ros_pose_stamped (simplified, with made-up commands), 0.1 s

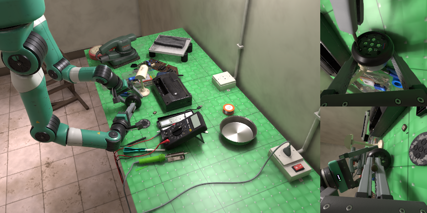R 299 -54 70, 54 82 -18, 1 -22 -97, 5. L 322 33 35, 48 16 -86, -87 23 -43, 69. Base. Camera 138 -986 923, 22 70 -68, 94 -34 -5
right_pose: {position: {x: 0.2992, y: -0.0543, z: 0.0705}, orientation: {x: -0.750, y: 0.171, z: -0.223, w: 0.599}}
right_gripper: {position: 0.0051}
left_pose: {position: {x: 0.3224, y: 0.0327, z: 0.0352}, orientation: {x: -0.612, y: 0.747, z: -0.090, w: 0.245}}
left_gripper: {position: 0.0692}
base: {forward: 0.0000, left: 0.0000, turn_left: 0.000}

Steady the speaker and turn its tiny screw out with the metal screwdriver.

right_pose: {position: {x: 0.3003, y: -0.0539, z: 0.0672}, orientation: {x: -0.726, y: -0.083, z: -0.408, w: 0.548}}
right_gripper: {position: 0.0000}
left_pose: {position: {x: 0.3213, y: 0.0330, z: 0.0312}, orientation: {x: -0.610, y: 0.750, z: -0.087, w: 0.243}}
left_gripper: {position: 0.0596}
base: {forward: 0.0000, left: -0.0003, turn_left: 0.000}
